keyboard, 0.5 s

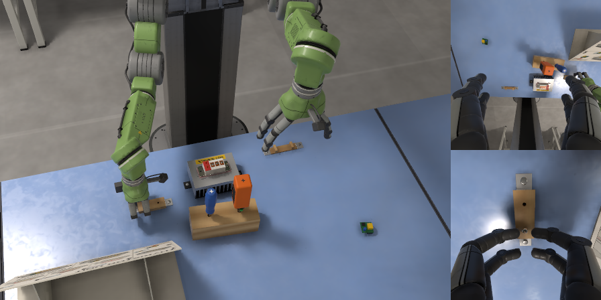R -191 1298 741, -1 100 0, 28 0 -96, 16, tips 18 -16 131, 18 16 131, -18 16 131, -18 -16 130. L 199 899 709, 0 100 0, -96 0 -28, 126, tips 18 74 147, 18 -74 147, -18 -74 147, -18 74 147. Base. Camera 1319, 4 81 59, 100 -5 0

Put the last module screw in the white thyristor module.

R> f3 x11 thumb 0 6 0 index 0 -6 -1 middle 0 -5 0 ring 0 5 0
